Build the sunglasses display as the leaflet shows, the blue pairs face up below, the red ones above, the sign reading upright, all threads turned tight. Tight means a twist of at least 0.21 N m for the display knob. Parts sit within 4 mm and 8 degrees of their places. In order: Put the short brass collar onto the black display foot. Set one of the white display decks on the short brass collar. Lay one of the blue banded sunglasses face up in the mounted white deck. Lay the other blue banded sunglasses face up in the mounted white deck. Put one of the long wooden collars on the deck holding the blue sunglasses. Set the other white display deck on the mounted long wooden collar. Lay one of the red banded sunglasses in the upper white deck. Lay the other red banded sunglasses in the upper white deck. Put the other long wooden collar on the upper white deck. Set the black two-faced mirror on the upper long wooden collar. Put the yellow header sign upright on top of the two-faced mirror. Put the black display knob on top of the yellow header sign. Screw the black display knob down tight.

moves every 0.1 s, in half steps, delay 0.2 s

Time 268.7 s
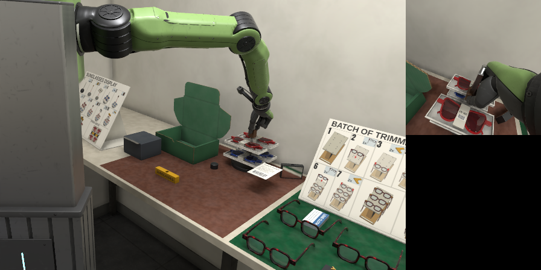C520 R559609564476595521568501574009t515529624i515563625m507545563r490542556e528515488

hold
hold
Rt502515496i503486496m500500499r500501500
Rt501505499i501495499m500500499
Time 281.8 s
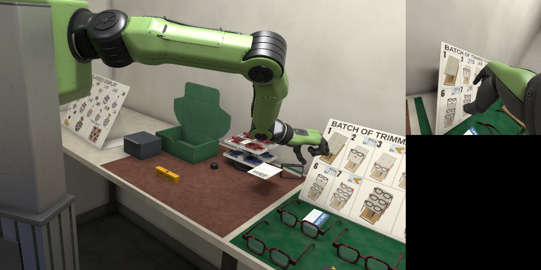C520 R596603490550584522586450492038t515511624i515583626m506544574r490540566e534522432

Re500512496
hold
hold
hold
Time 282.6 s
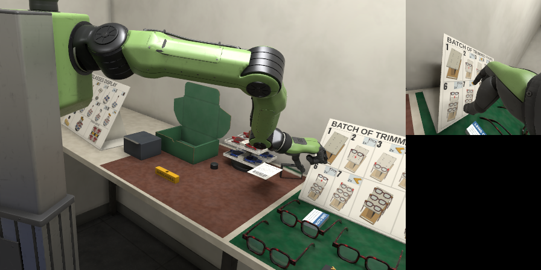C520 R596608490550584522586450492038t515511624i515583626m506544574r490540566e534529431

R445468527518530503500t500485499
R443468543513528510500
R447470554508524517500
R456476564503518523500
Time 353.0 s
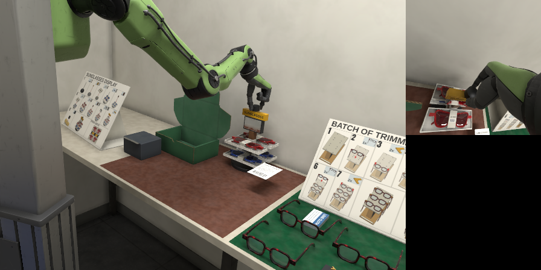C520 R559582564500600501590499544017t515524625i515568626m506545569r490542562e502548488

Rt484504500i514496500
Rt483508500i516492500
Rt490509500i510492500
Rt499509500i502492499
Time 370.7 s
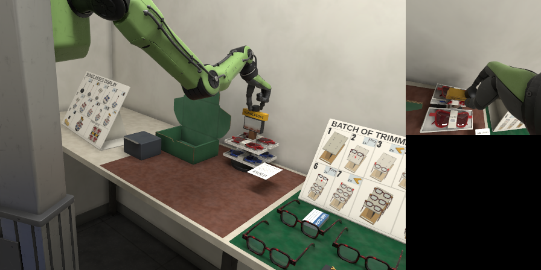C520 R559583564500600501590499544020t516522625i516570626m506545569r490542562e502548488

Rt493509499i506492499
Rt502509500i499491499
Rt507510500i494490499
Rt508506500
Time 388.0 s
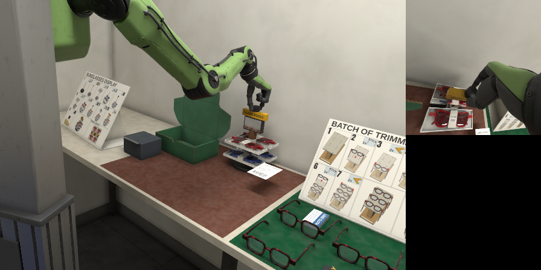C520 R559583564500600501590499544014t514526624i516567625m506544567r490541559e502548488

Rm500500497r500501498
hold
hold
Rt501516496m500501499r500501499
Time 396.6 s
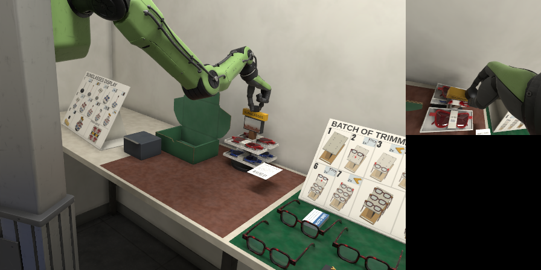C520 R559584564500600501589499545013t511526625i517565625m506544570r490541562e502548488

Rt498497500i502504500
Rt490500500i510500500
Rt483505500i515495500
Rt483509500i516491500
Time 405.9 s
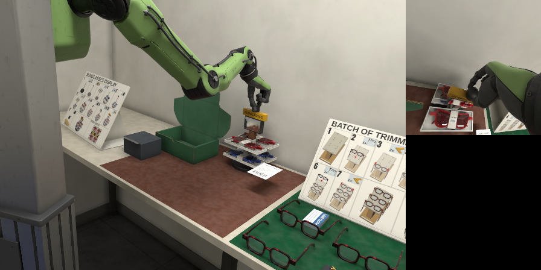C520 R559584565500600501589499545006t499531623i525560625m507544570r490542562e502548488

Rt506493502i501507501
Rt506494501i496506501
Rt509496500i492504500
Rt510497500i490503500
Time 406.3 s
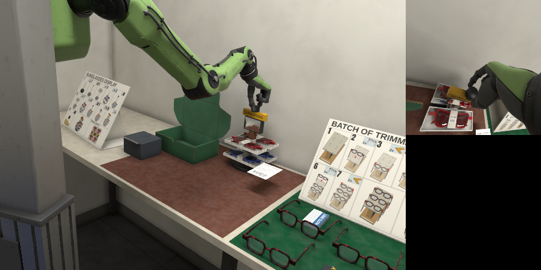C520 R559583564500600501589499545015t503526624i527566625m507544570r490542562e502548488

Rt499500500i501500500
Rt500501500i500501500m500499502r500499502
Rt503500500i497501500m499499504r500499504
Rt505503500
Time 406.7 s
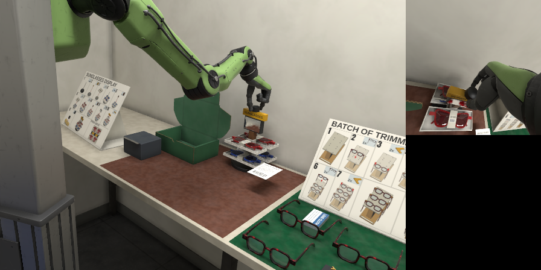C520 R559583564500600501590499544020t510522624i520570626m507544570r490541562e502548488

Rt504506500i496496500
Ri499495500m500500501
Rt501500500i500494500
Ri500493500
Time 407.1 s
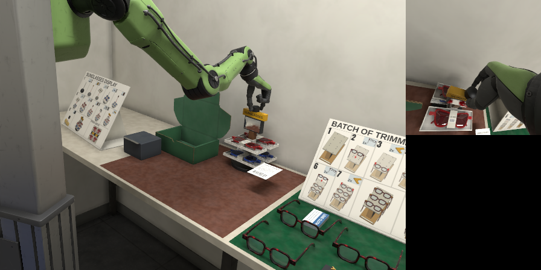C520 R559584564500600501590499544017t514525625i515570626m506543574r490541566e502548488

Rt501504499i500496499
Rt501511498i501492498m500500498r500500499
Rt502517496i502488496m500500497r500500497
Rt502517496i502486496m500500497
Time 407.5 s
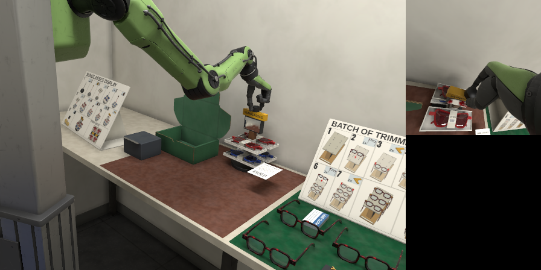C520 R559583564500600501590499544015t515524625i515566626m506543574r490541566e502548488

Rt501517496m500500497r500500497
Rt501516496i502485496m500500497r500500497
Rm500500497
Rm500500497r500500497
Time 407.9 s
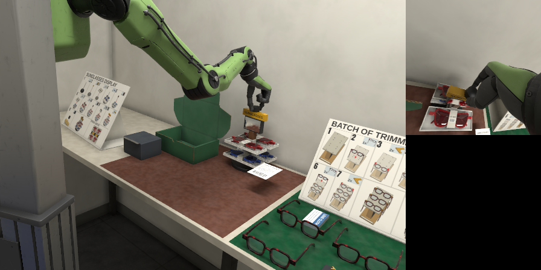C520 R559584564500600501590499544013t515527624i515566626m506544570r490541562e502548488

hold
Rm500500497r500501497
hold
Rm500500497r500501498
hold
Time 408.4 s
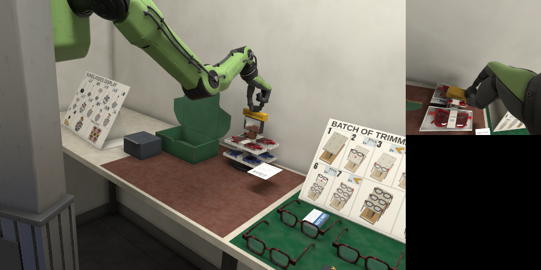C520 R559584564500600501590499544013t515527624i515566626m506544566r490541558e502548488

hold
Rm500501499r500501499
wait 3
Rt501513497i502488497m500500501r500500501
Rt500499500i500501500m500500502r500499502
Rt499495500i500505500m500500503
Rt495496500i505504500r500499502
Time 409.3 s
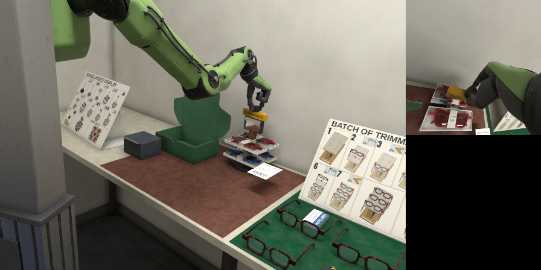C520 R559583564500600501590499544014t515526625i515566626m506545564r490543557e502548488

Rt489500500i511500500m500500502r500500502
Rt485506500i515494500m500500502r500500502
Rt486509500i513492500r500500502
Rt495510500i505491499m500500502
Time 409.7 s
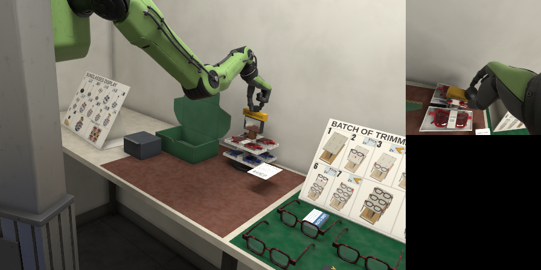C520 R559583564500600501590499544017t504524625i526568626m506544567r490542559e502548488

Rt505512500i496488498
Rt512515499i492485496r500500501
Rt514510500i492488497
Ri493489496m500500501
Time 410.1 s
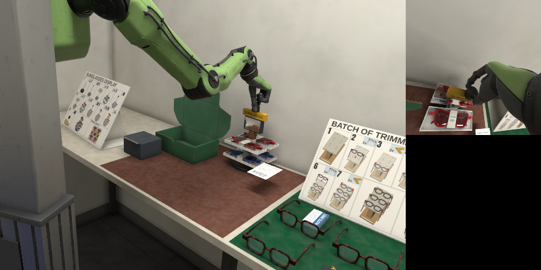C520 R559583564500600501590499544004t499533625i531559626m506544569r490542561e502548488

Rt513509499
Rt514510498i494489495
Ri493489495
Rt515510498r500500501
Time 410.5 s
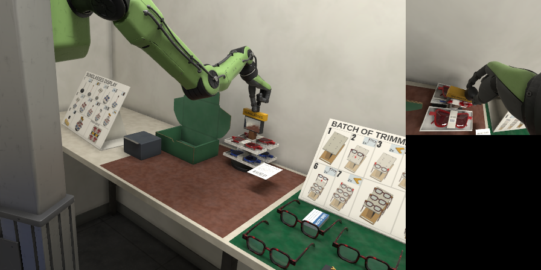C520 R559583564500600501590499545005t500532625i529559626m506544570r490542561e502548488

Rt516511498i494489496
Ri494489496
Rt517512498
Rt509497501i497504500
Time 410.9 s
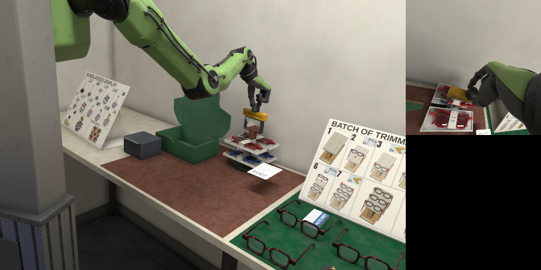C520 R559584565500600501589499545007t499531623i524561626m506544570r490542562e502548488

Rt509495501i499506500
Rt507494501i500508500
Rt502497501i502504500
Rt496501500i506499500
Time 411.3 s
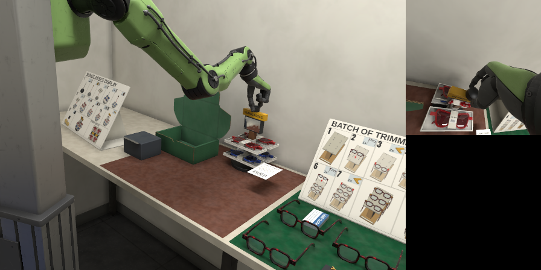C520 R559584564500600501589499545016t506525624i522567626m506544570r490542562e502548488

Rt492505500i509495500
Rt491507500i509493500
Rt495507500i504493500
Rt503510500i498491499
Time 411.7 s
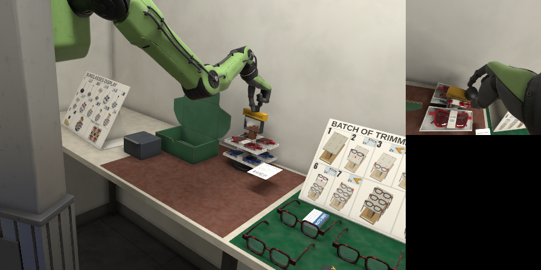C520 R559584564500600501590499544014t500526625i530566626m506544570r490542562e502548488

Rt510514499i492487497
Rt512514498i491486495
Rt514509499i493489496
hold
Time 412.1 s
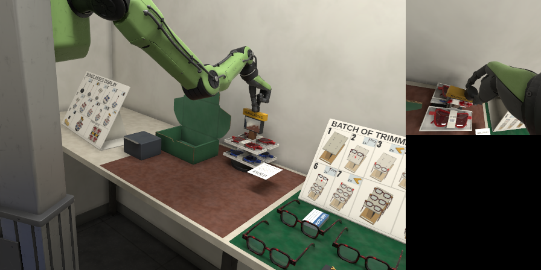C520 R559583564500600501590499544003t499533625i530559626m506544570r490542562e502548488

Ri494489496
Rt514510499
Ri494489496
Ri494489495
Rt515510498i494489495
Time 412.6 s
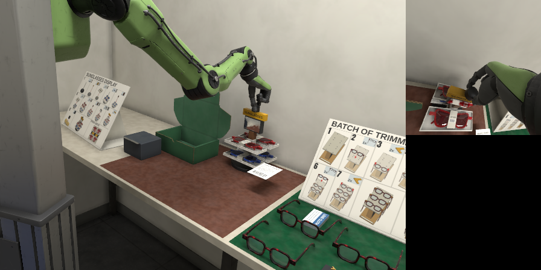C520 R559584564500600501589499545005t500532624i528560626m506544570r490542562e502548488

Rt516511498
Ri495489496
Rt511510499i497491497
Rt507501501i499500499
Rt504494501i502507500
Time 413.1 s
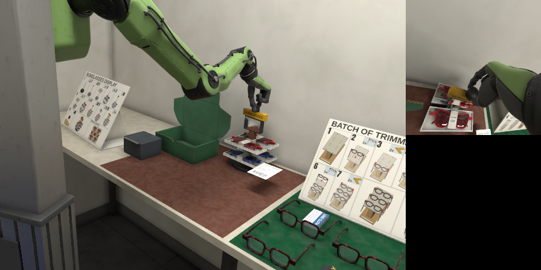C520 R559584565500600501589499545006t499531623i524561625m506544570r490542562e502548488

Rt505493501i501507500
Rt506494501i497506501
Rt508496500i493504500
Rt510497500i491503500
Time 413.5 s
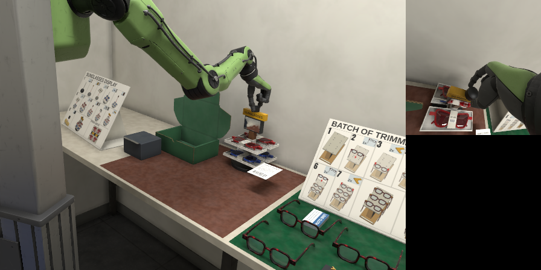C520 R559583564500600501590499545015t503525624i526567625m506544570r490542562e502548488

Rt499500500i501500500
Rt499500500i501500500m500500502r500499501
Rt503500500i497501500m500499504r500499504
Rt507500500m500499504r500499504
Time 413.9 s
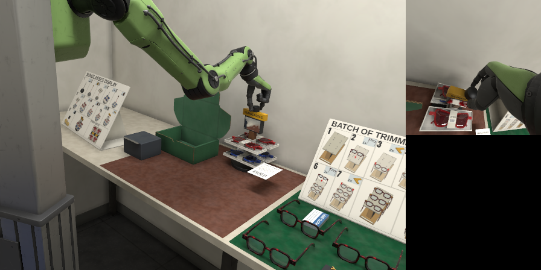C520 R559583564500600501590499544020t509523624i520570626m506544570r490542562e502548488

Rt505494500i496507500
Rt502486500i498514500
R499498502t500478500i499521500
R498490499t500482500i499517500
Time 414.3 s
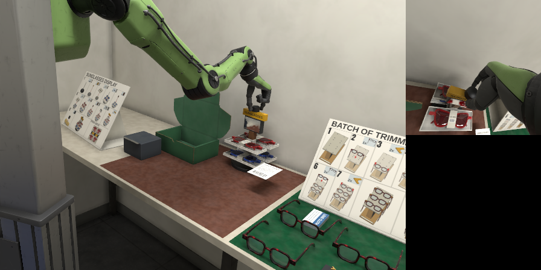C520 R559583564500600501590499544024t515520624i516574626m506543574r490540566e502548488

R497478497501502498500i500509499
R497466492502502496500
R494450489502502494500
R487430479503504493500
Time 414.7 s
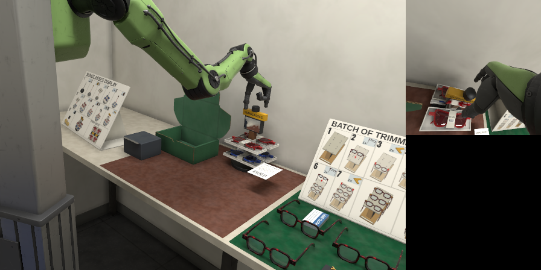C520 R559580564501600502590498544054t515500625i515593626m506543574r490540566e502548488

R478418469506504492500
R468422458507504488500
R455442451510504487500
R443476444514502486500
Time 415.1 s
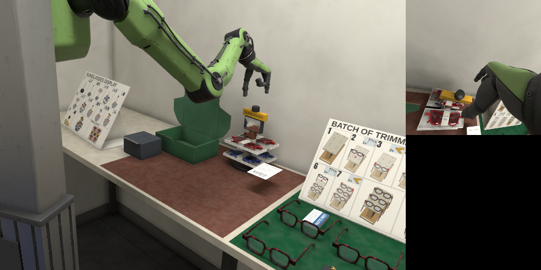C520 R555565558507600505591491541055t515499625i515594625m506543574r490540566e505549483

R439506444515498489500
R443522455511496494500
R457524469508496497500
R477516488
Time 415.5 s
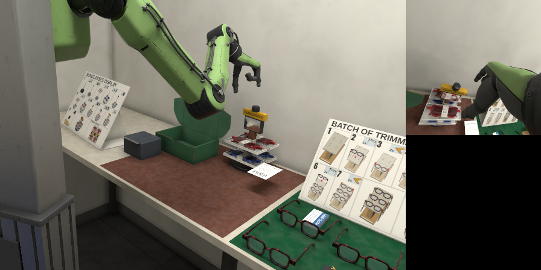C520 R544561547517597516589478540055t515499625i515594625m506543574r490540566e505555467

R494508500500498500500
R498502504
hold
hold
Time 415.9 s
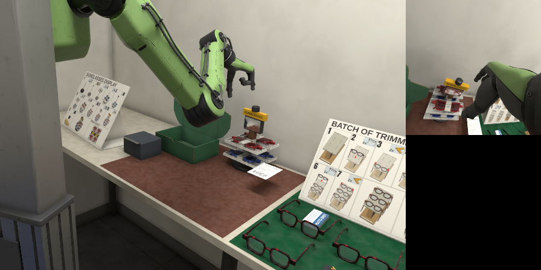C520 R540564544517597518588477541055t515499625i515594625m506543574r490540566e504558459

hold
hold
hold
hold
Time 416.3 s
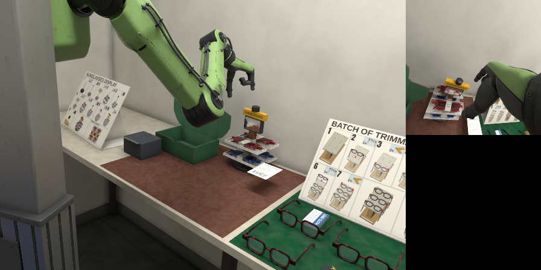C520 R540563544517597518588477541055t515499625i515594625m506543574r490540566e504558459

hold
hold
hold
hold
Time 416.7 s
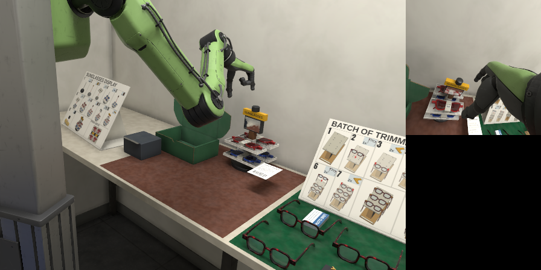C520 R540563544517597518588477541055t515499625i515594625m506543574r490540566e504558459

hold
hold
hold
hold
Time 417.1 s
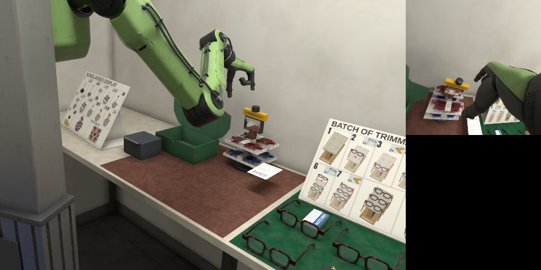C520 R540563544517597518588477541055t515499625i515594625m506543574r490540566e504558459

done
